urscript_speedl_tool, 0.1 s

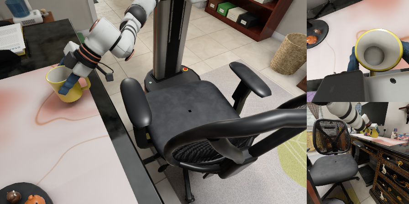R -266 366 341, -66 64 -40, -51 1 86, 78. Camera 1227, 1 78 63, 100 -1 0

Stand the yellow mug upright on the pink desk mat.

speedl(in_tool([-0.039, 0.005, 0.053, 0.00, 0.00, 0.00]), a=5)
rq_move(96)
